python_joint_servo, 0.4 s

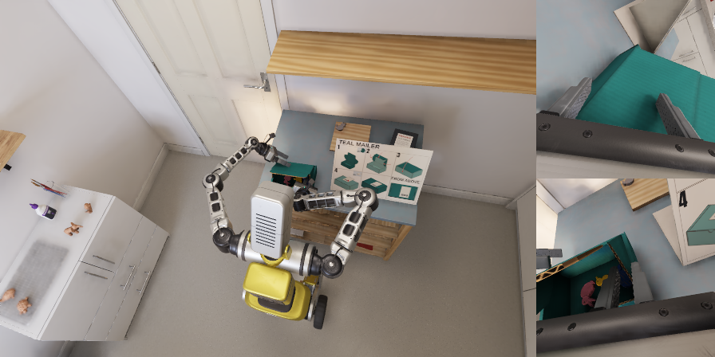R joints 97 21 -106 124 -146 91 120, 467 -34 122, 83 0 -56, -11 -98 -15, 18. L joints 85 37 -91 63 -38 66 -37, 566 107 119, 0 -82 -57, -74 -38 55, 92. Torso joints 332. Base. Camera -209 -257 1506, 41 27 -87, 27 -95 -17
right.servo_j([1.698, 0.361, -1.856, 2.156, -2.546, 1.593, 2.095])
right.gripper.move(0.018)
left.servo_j([1.486, 0.643, -1.583, 1.092, -0.661, 1.153, -0.638])
left.gripper.move(0.092)
torso.move(0.332)
base.move(0.000, 0.000, 0.000)

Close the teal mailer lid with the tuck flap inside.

right.servo_j([1.812, 0.269, -1.674, 2.191, -2.236, 1.659, 1.911])
right.gripper.move(0.008)
left.servo_j([1.486, 0.642, -1.584, 1.092, -0.661, 1.152, -0.638])
